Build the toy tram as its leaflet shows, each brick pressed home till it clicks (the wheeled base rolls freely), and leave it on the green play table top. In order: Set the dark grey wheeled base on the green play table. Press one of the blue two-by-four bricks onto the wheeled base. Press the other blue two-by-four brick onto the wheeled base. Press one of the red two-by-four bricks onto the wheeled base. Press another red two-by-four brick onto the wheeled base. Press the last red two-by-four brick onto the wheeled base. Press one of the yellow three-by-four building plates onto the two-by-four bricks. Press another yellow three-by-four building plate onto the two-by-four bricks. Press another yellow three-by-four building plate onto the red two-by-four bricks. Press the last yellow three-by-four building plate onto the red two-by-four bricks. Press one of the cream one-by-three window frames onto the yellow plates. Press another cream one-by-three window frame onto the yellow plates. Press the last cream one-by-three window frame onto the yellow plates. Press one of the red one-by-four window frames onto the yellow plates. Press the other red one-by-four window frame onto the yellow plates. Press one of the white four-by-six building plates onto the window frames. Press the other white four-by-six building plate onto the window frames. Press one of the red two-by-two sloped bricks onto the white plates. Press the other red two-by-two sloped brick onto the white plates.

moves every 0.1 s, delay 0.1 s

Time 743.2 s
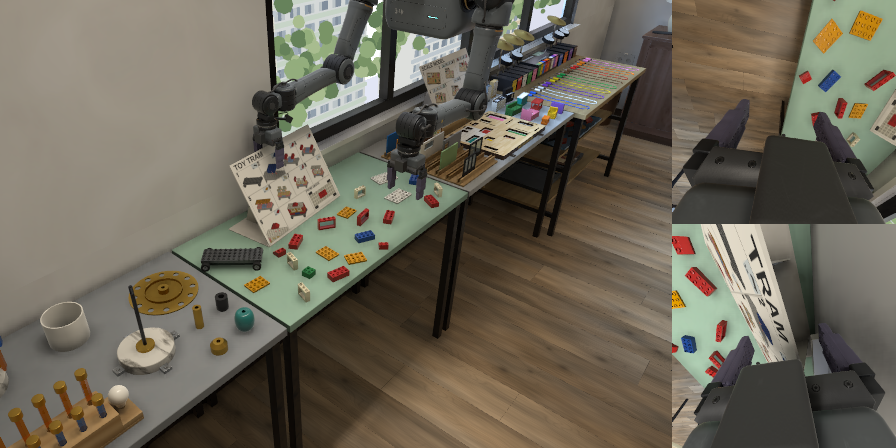C533 R436720681500600500424500565095e496658748 L548713617500600500424500565094e605667686

hold
R500497500 L500497500
R500491500e500491500 L500491500e500491500
R500483500e500482500 L500483500e500482500
R500477499e500478500 L499477499e500478500
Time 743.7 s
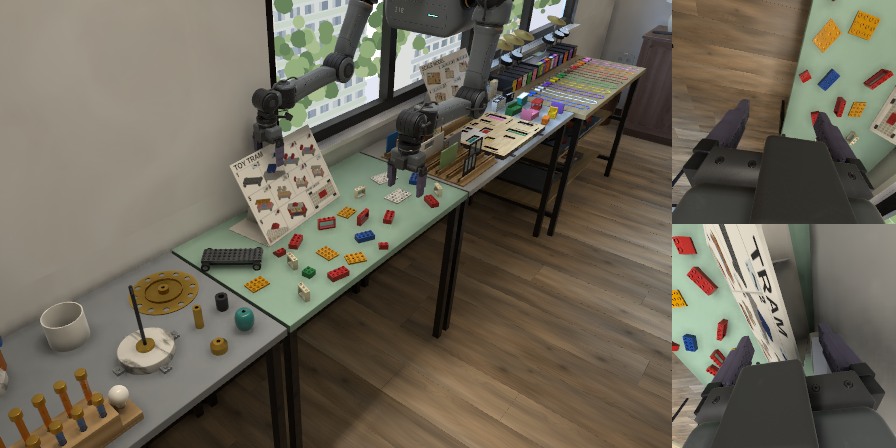C533 R436717681500600500424500565095e496657748 L548710617500600500424500565094e605666686

R500475500e500479500 L500475500e500479499
R500476500e500480500 L500476500e500479500
R500479500e500480500 L500479500e500480500
R500481500e500480500 L500481500e500480500
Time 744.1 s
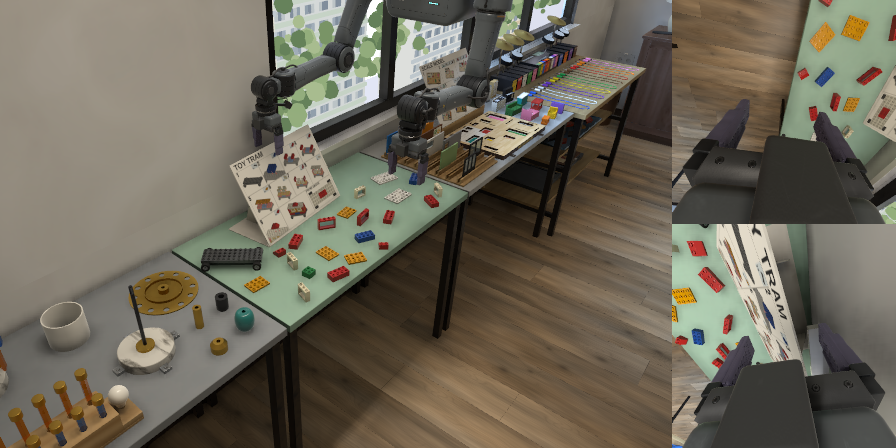C533 R436706681500600500424500565095e496647748 L548699617500600500424500565094e605656686

R500485500e500480500 L500485500e500480501
R500491500e500484499 L500491500e500484501
hold
hold
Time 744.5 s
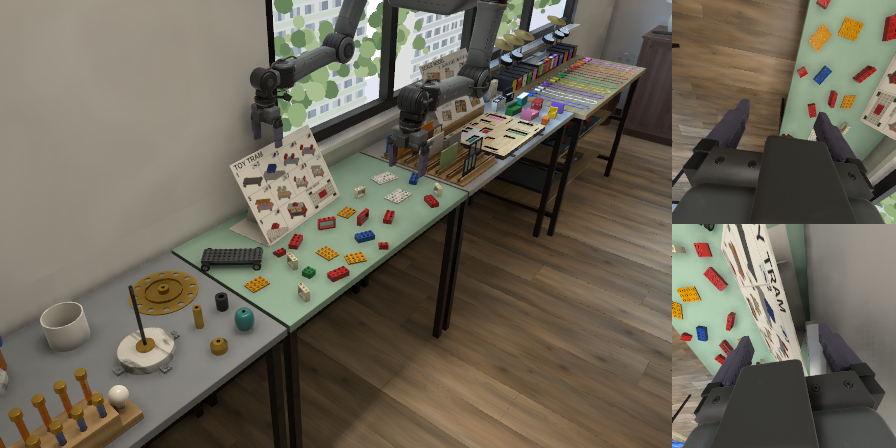C533 R436701681500600500424500565095e496639748 L548693617500600500424500565094e605648686

hold
hold
R500500500 L500500500
B500503500
B500511500
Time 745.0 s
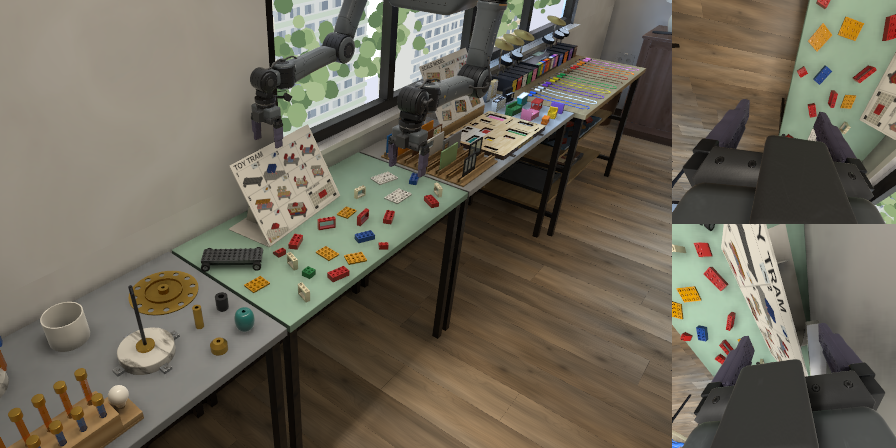C533 R436701681500600500424500565095e496639748 L548693617500600500424500565094e605648686

B500521500
B500532500
B500541500
B500549500
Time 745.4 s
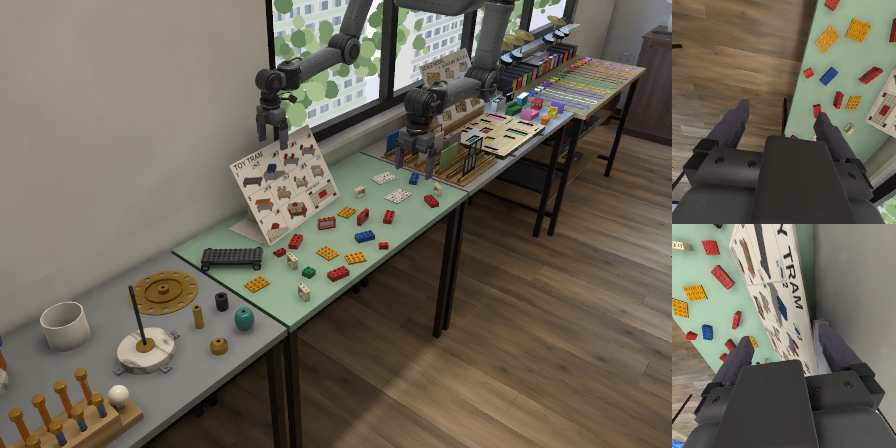C533 R442701676500600500424500565095e502639743 L554694611500600500424500565094e612648680

B500556500
B500561500
B500564500
B500566499
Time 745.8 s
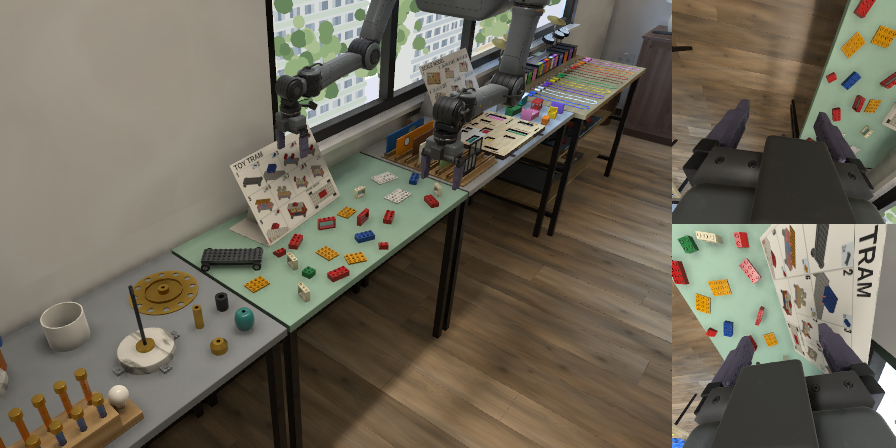C533 R461701660500600500424500565095e521639727 L573693596500600500424500565094e630648665

B500565499
B500563500
B500560500
B500554500
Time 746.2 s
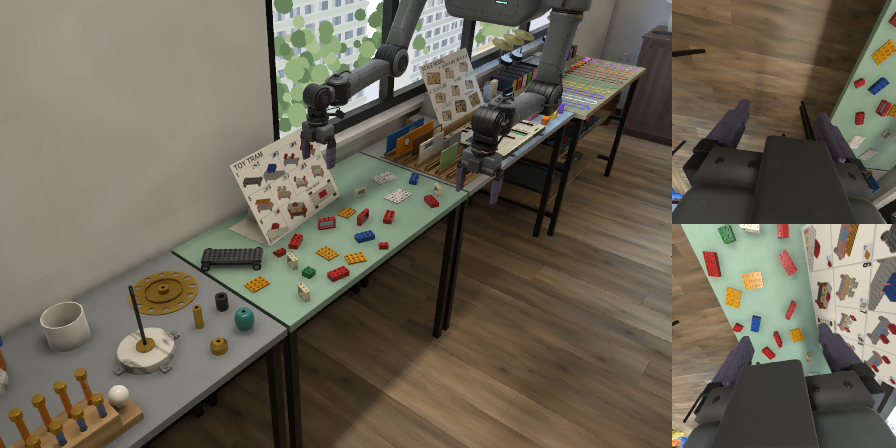C533 R483701641500600500424500565095e543639708 L595693577500600500424500565094e652648646

B500547500
B500539500
B500530500
B500520500
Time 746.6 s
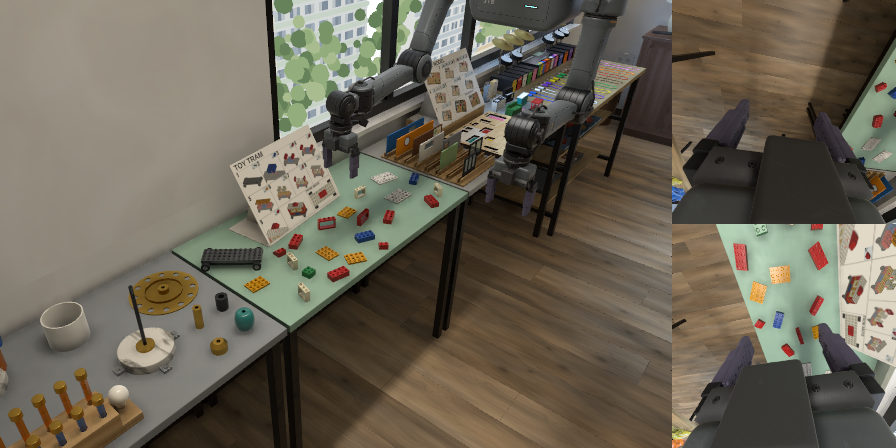C533 R499701627500600500424500565095e559639694 L611693563500600500424500565094e669648632

B500509500
B500502498
B500500493
B501501486
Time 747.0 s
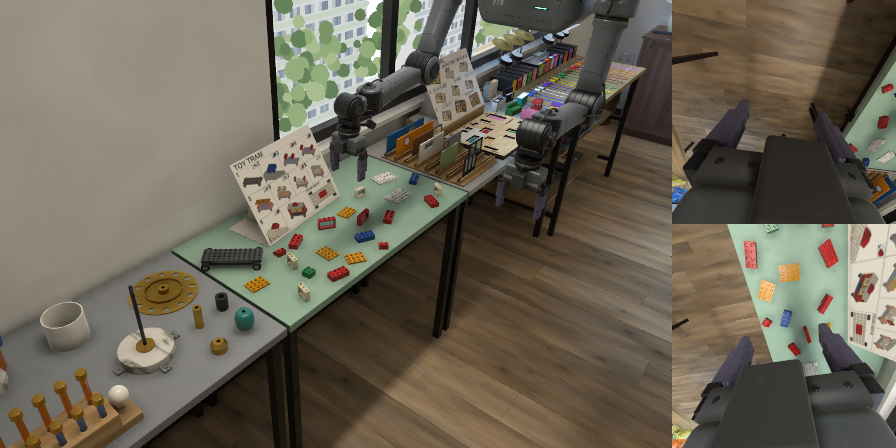C533 R503701624500600500424500565095e563639691 L615693559500600500424500565094e673648628

B501502480
B501503474
B502504467
B502505461
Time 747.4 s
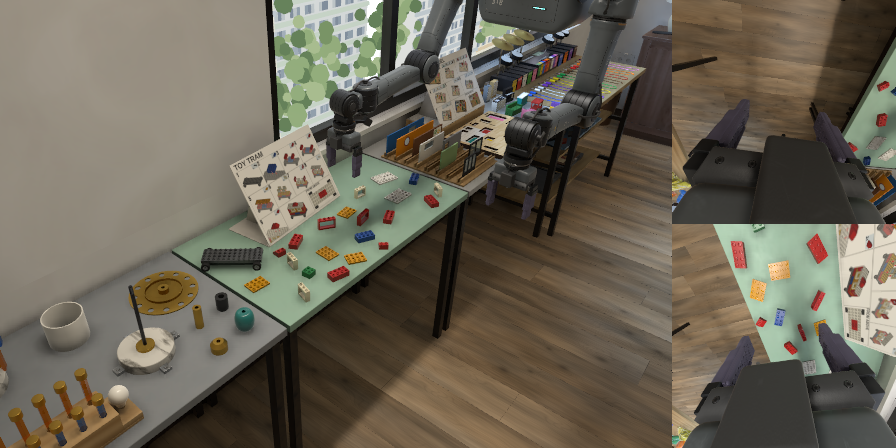C533 R500701631500600500428500569095e564639695 L607693560500600500428500569094e669648626

B502506456
B502506451
B503507445
B503507440
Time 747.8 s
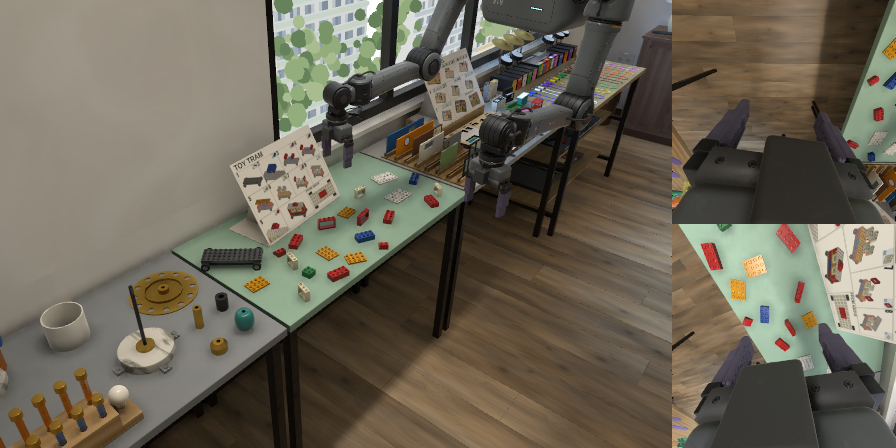C533 R494701649500600500438500578095e566639703 L592693564500600500438500578094e661648621

B504507436
B504508433
B504508429
B504509426
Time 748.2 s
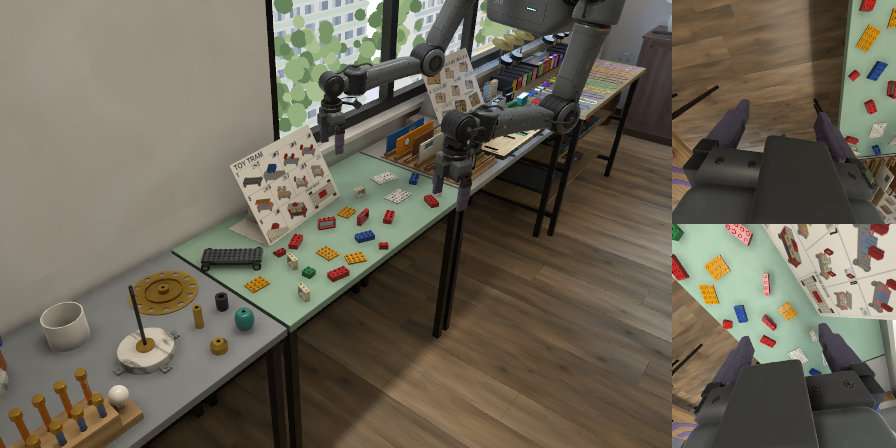C533 R490701675500600500455500589095e571639715 L569693573500600500455500589094e649648615

B504509423
B504509421
B504509419
B504509417
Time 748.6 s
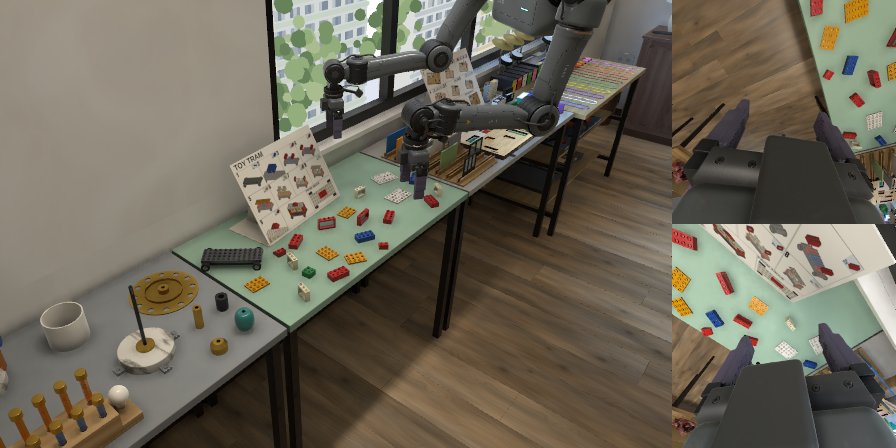C533 R493701708500600500477500597095e581639727 L545693590500600500477500597094e632648612

B505510417
B505510417
B504510418
B504509419
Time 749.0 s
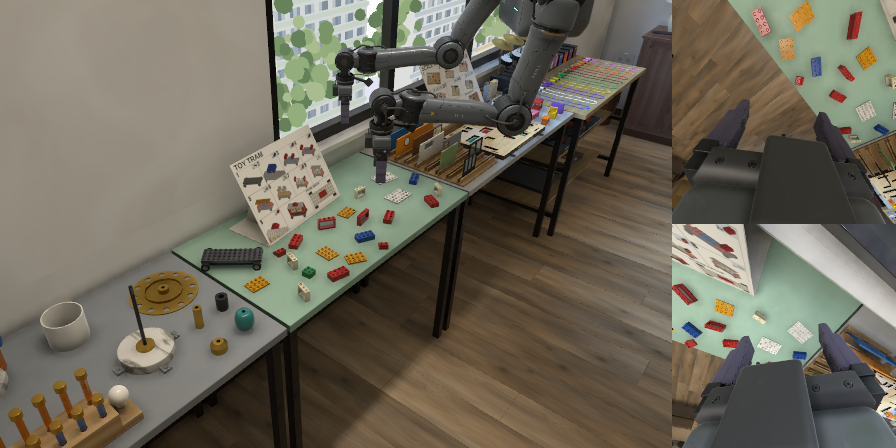C533 R504701741500600500502500600095e594639737 L524693614500600500503500600094e614648613

B505509420
B505509421
B504509423
B503508427
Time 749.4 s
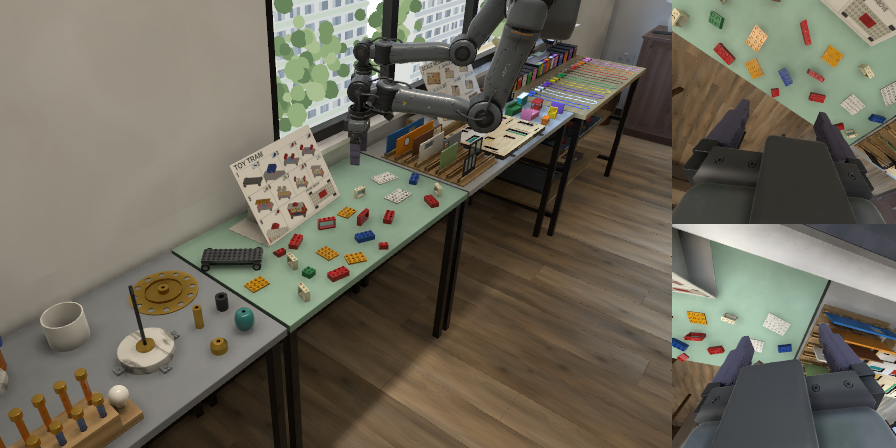C533 R522701770500600500527500596095e609639744 L511693642500600500527500596094e598648618

B504508430
B504508433
B503507437
B503507442
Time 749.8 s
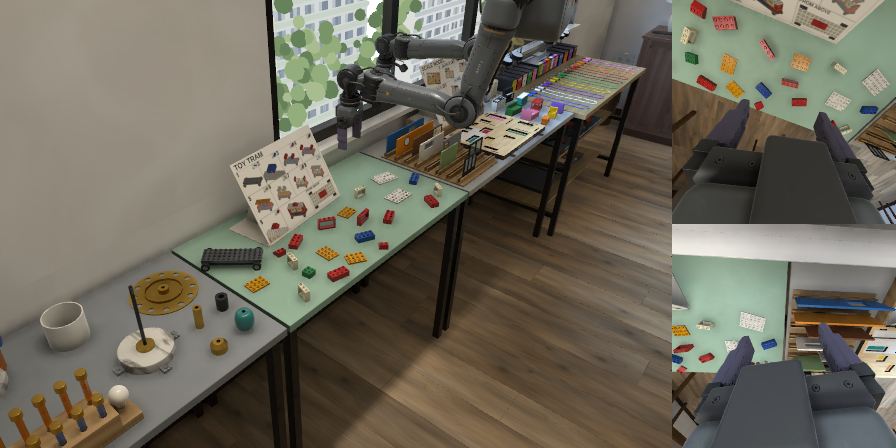C533 R544701791500600500548500588095e623639746 L505693668500600500548500588094e585648626

B503506446
B502506452
B502505457
B502504463
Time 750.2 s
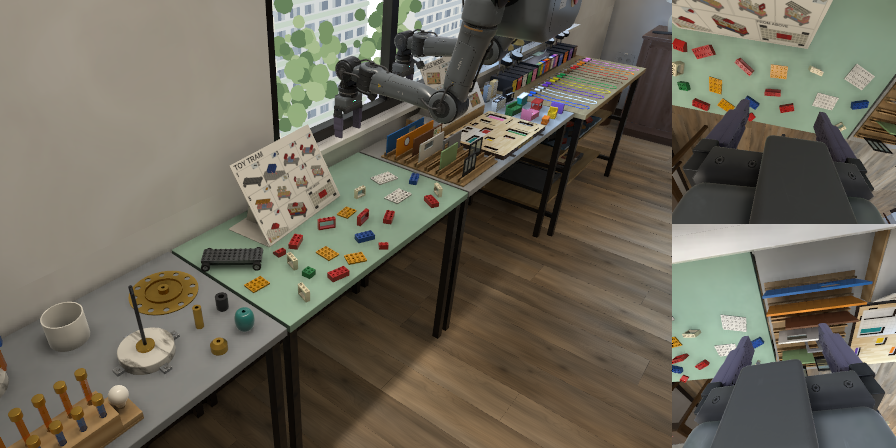C533 R564701804500600500562500579095e634639746 L504693689500600500562500579094e576648634

B502504469
B501503475
B501502482
B500501488
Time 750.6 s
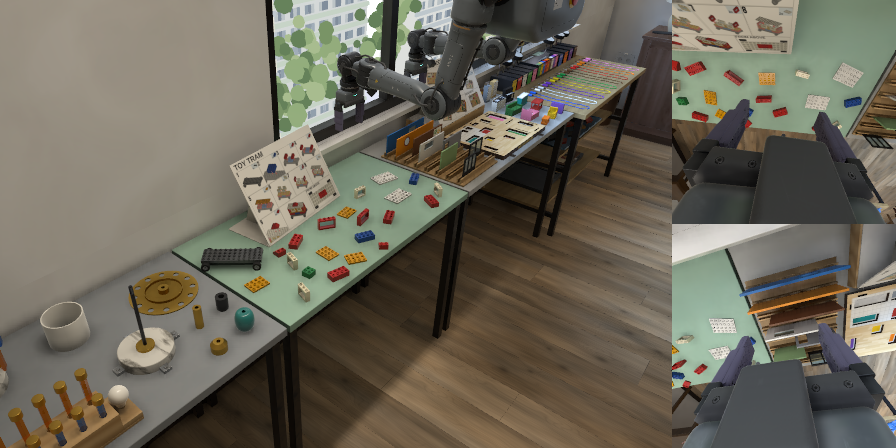C533 R576701809500600500569500572095e640639745 L506693701500600500569500572094e571648640

B500501494
hold
hold
hold
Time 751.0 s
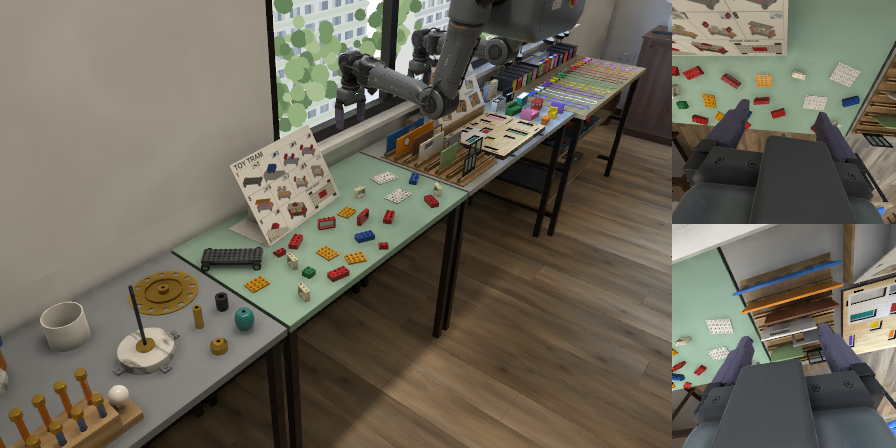C533 R579701810500600500571500571095e642639745 L506693704500600500571500570094e570648641

hold
R512500500500502500500 L500500500500499500483
R527500499500505500500 L499500501
R545502498500509500500 L500501501500499500500
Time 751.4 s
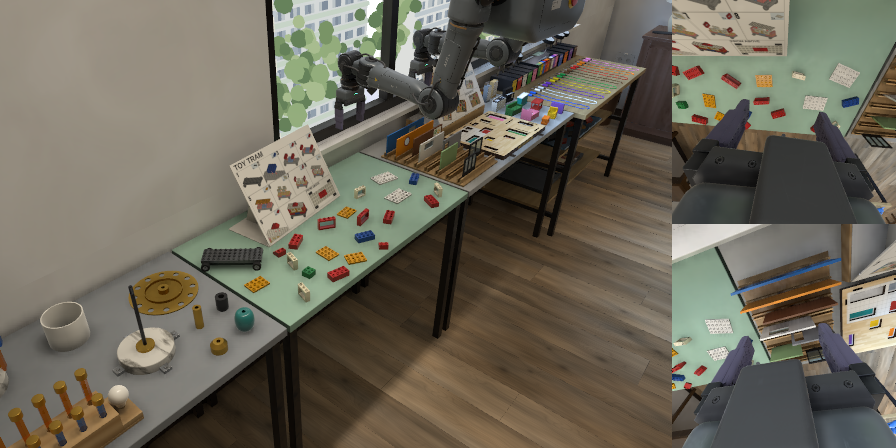C533 R583701810500600500572500569095e643639744 L506693704500600500570500571094e571648641

R556502497500512500500 L499500501500498500500
R562502496500515500500 L499500501500497500500
R563502495500517500500 L499501502500497500500
R563502493500518500500 L498501502500497500500
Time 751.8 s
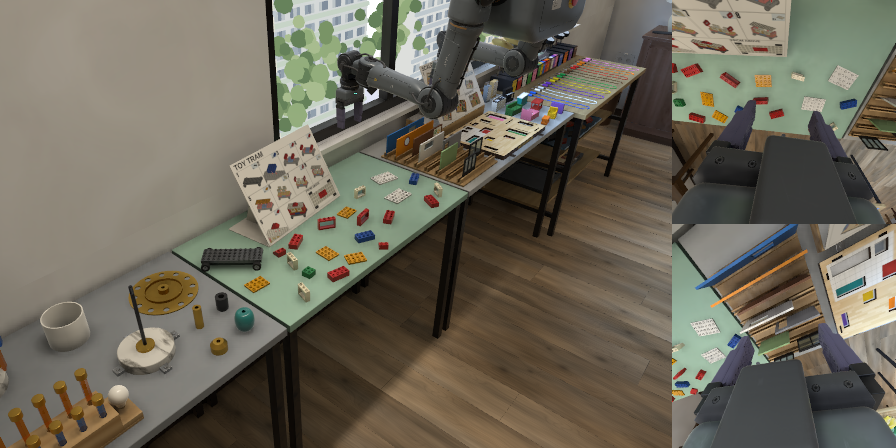C533 R608701809499600500585500553095e657646736 L506694705500600500568500573077e570647641

R564502491499519499500 L498500502500496500500
R563502490499519499500 L498500502500495500500
R562501490500520500500 L498500502500495500500
R562502488500521500500 L498500501500496500500
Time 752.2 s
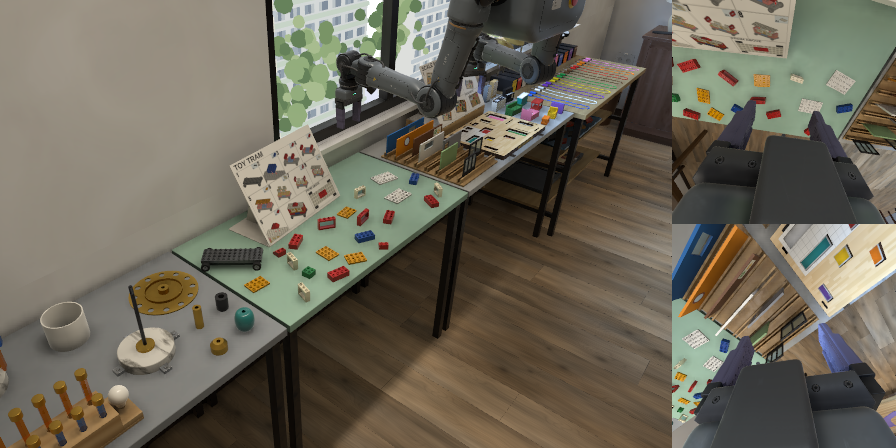C533 R636702805500600500596500526095e669649724 L505694706500600500563500578077e569647642

R562502486500521499500 L498501501500496500500
R562502485500522499500 L499501502500495500500
R561501484500522499500 L499500502500495500500
R561501482500522500500 L498500502500495500500
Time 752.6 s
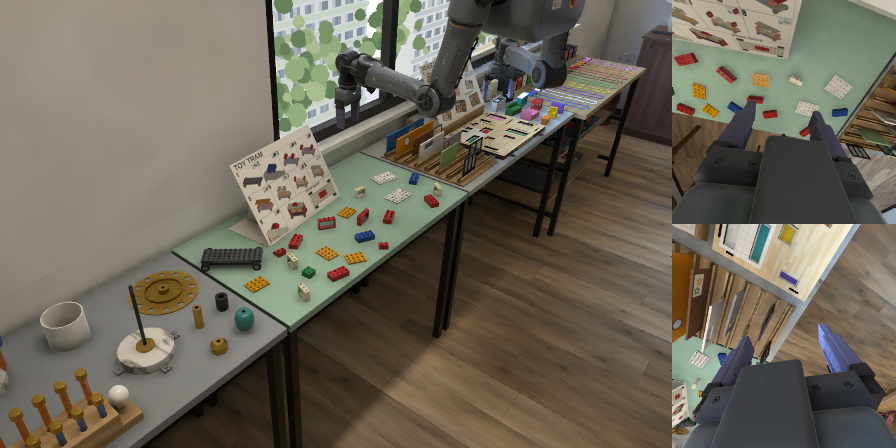C533 R664703799500600500600500493095e675649712 L504694706500600500557500582077e568647643

R561502481500522500500 L498500502500495500500
R560502480500522499500 L498500502500495500500
R559502479499522499500 L498501502500495500500
R559502478499521500500 L498501502500496500500
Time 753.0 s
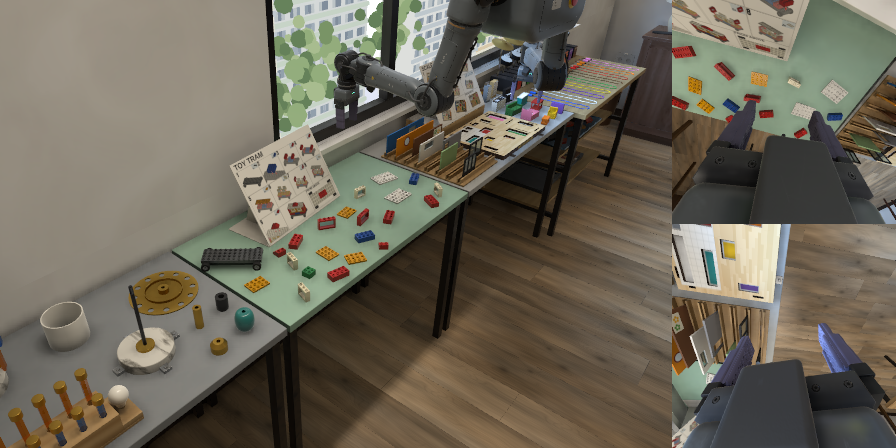C533 R691703791500600500592500460095e673649704 L503694707500600500551500586077e567647644

R559502476500520500500 L498500503500496500500
R558501475500519499500 L498500502500496500500
R557501474500519499500 L499500502500496500500
R557502473500518499500 L499501502500497500500
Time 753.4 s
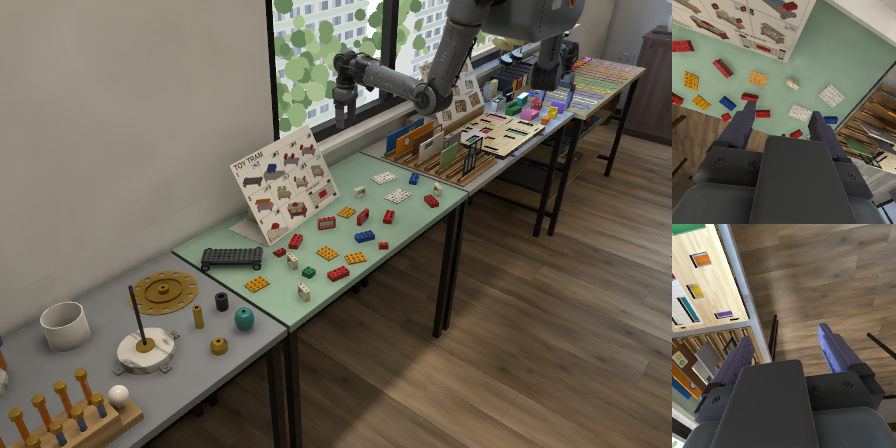C533 R717704780500600500575500434095e670649704 L502694708500600500545500589077e566646645

R556502472500517500500 L499500501500498500500
R554501471500515500500 L499500501500498500500
R550501472499513499500
R538501479499509499500 L499501501500499500500
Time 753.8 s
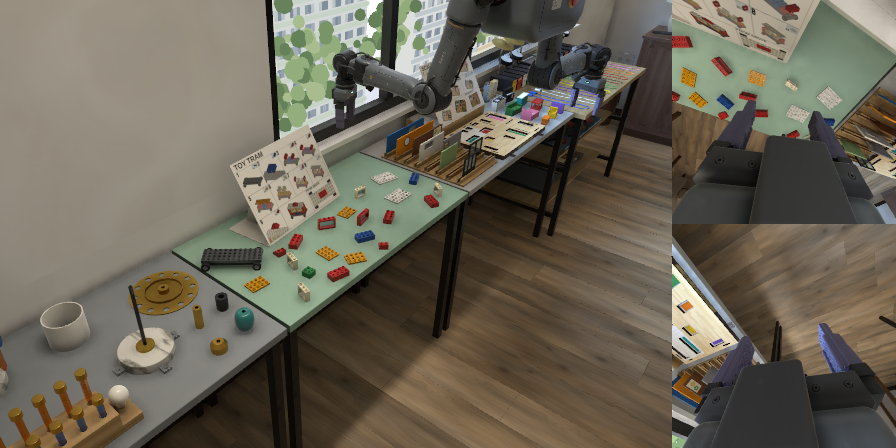C533 R742704767499600500556501417095e672649711 L502694709501600500542499591077e566646645

R525501486500505499500
R512501494500502500500 L499499501500499501500
R504500498500501500500
hold
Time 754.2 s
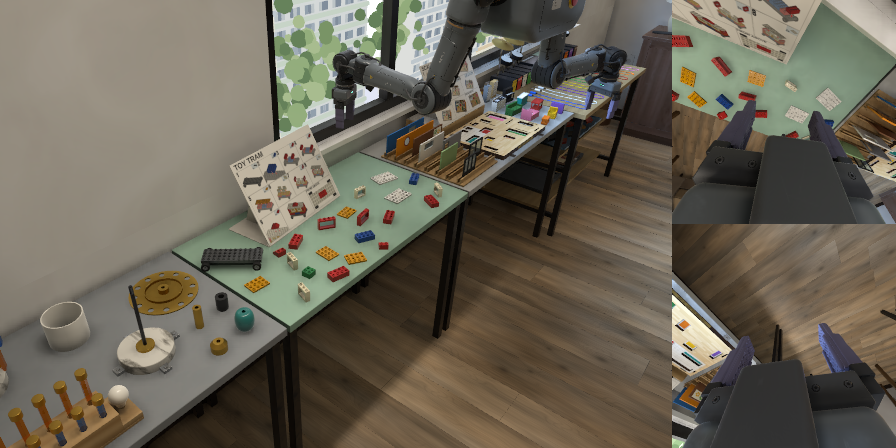C533 R751705762499600500550500413095e676649715 L502694709500600500541500591077e565646645

hold
hold
hold
R499502500 L500502499
R499505500e501505499 L500505500e500505500
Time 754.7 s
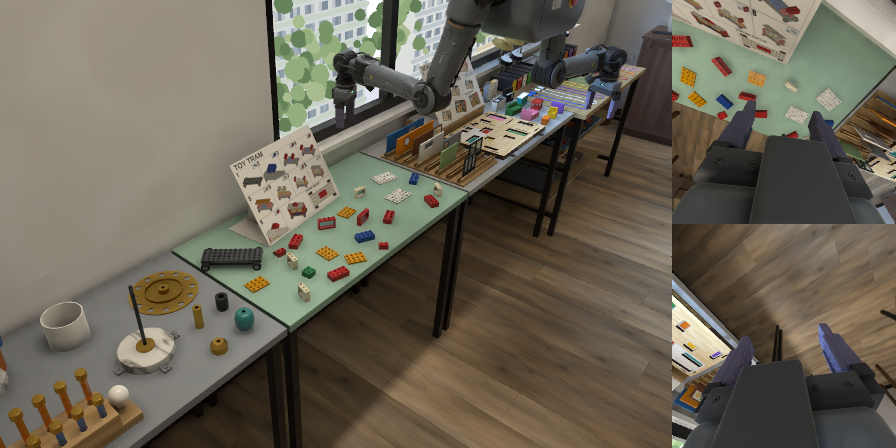C533 R752705762500600500550500413095e676649715 L502695709500600500541500591077e565646645

R500511500e502511499 L500510500e499511501
R501516500e501517499 L500516500e499517501
R500520500e500520500 L500520500e500520501
R499524500e499521501 L500524500e501521501
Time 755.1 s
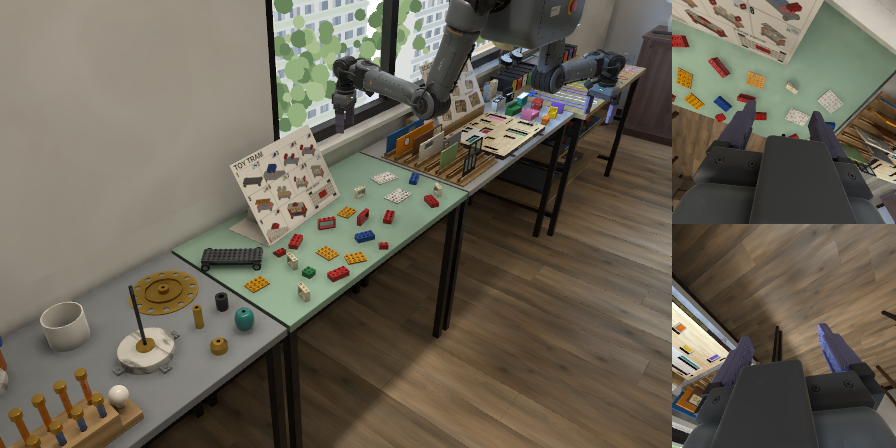C533 R752711761500600500550500413095e676654715 L502700709500600500541500591077e565650645

R500525501e499521502 L500525500e500520501
R500524500e499520501 L500524500e500520501
R500520500e500520500 L500520500e500520500
R500519500e500520499 L500519500e500520500
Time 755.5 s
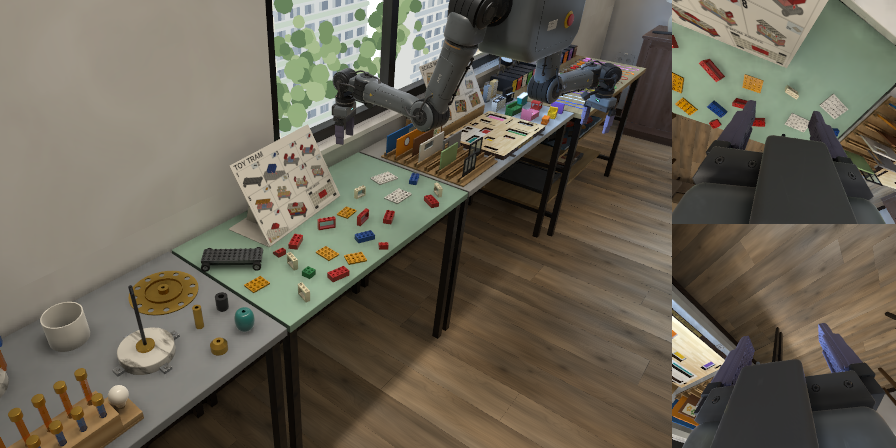C533 R751721762500600500550500413095e676663715 L502711709500600500541500591077e566659645

R501519500e500520499 L500520500e500520500
R500519500e501520499 L500519500e500520500
R500520500e500520500 L500520500e500520500
R500520500e500520500 L500521500e500520500
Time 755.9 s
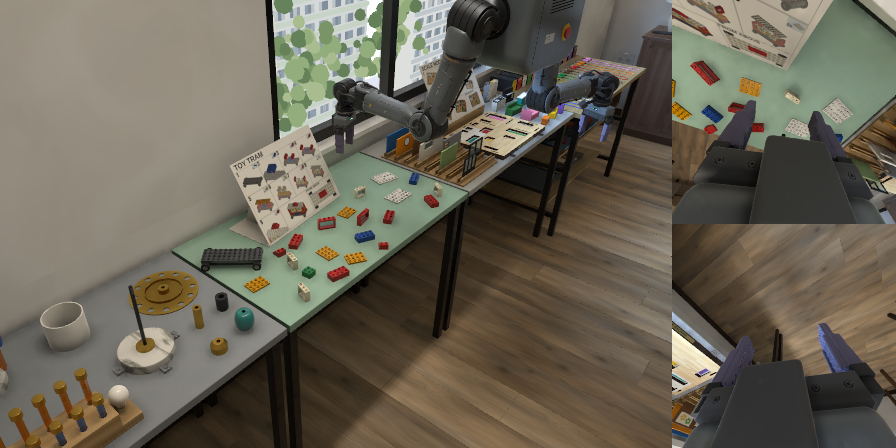C533 R751730762500600500550500413095e676672715 L502720709500600500541500591077e566668645

R500521500e500520500 L500521500e500520500
R500519500e500520499 L500518500e500520500
R500520500e500520500 L500519500e500520500
R500520500e500520500 L500520500e500520500
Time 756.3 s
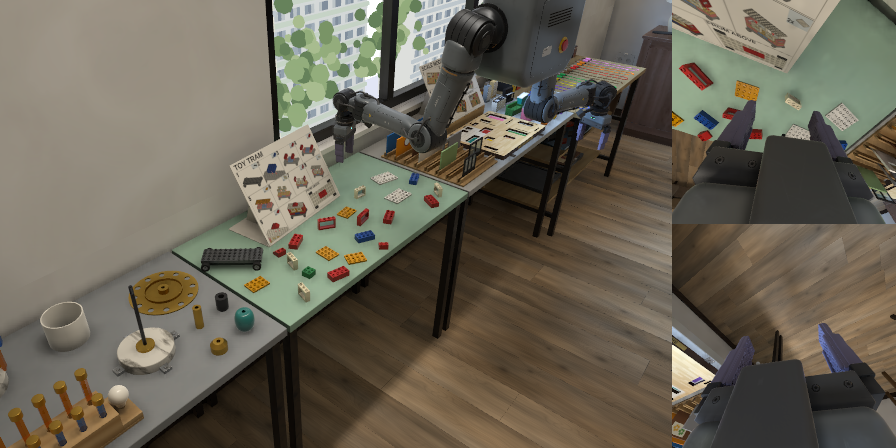C533 R751739762500600500550500413095e676681715 L502729709500600500541500591077e566677645

R500520500e500520500 L500520500e500520500
R500518500e500520499 L500519500e500520500
R500519500e500520499 L500520500e500520500
R500519500e501520499 L500519499e500520500
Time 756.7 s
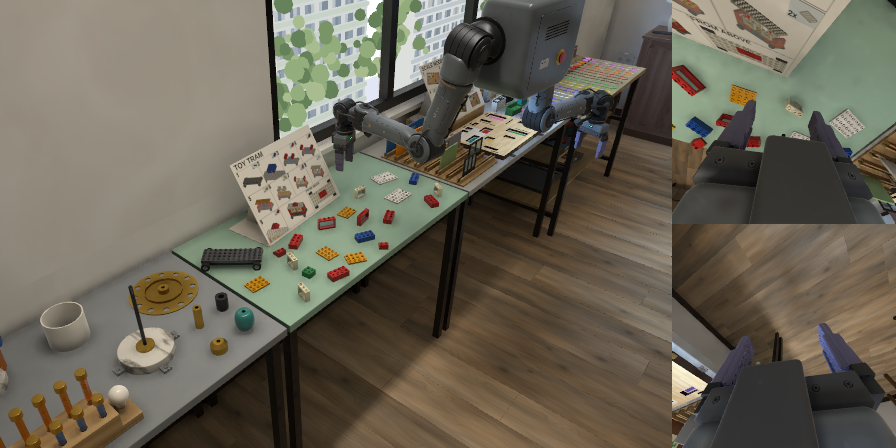C533 R751748762500600500550500413095e676690715 L502738709500600500541500591077e566686645

R500517500e501520498 L500516500e499520500
R500512500e502517497 L500511500e499517500
R500506500e501509498 L500506500e499509500
L500502500e500502501
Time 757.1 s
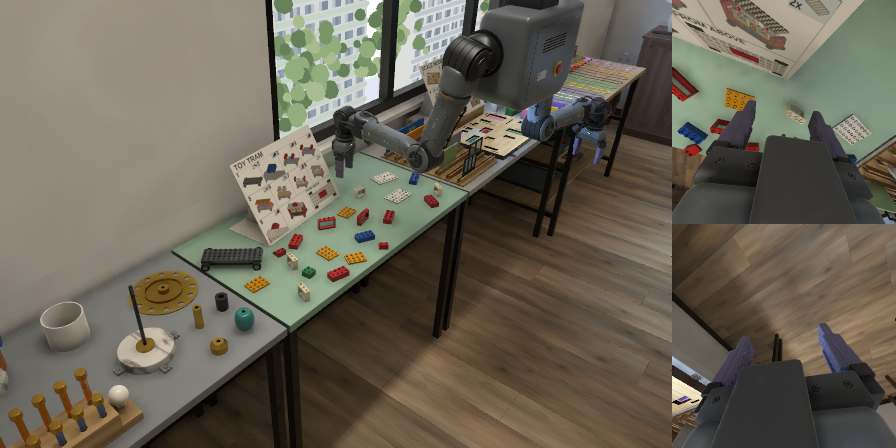C533 R751754762500600500550500413095e677698715 L502744709500600500541500591077e565695645

hold
hold
hold
L501500499500501500473
L504500496500508504500
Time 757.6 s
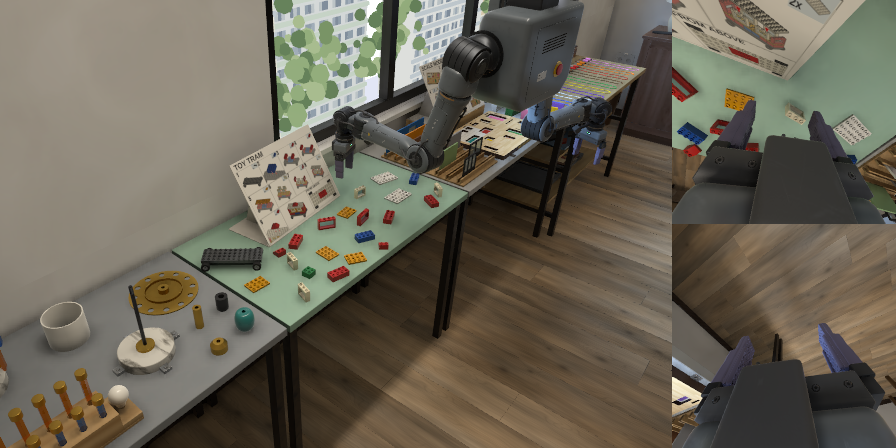C533 R751754762500600500550500413095e677699715 L502744709500600500541500591077e565695645

L507501491501516509500
L512501485504525514500
L516500483507532517500
L520501482509535516500
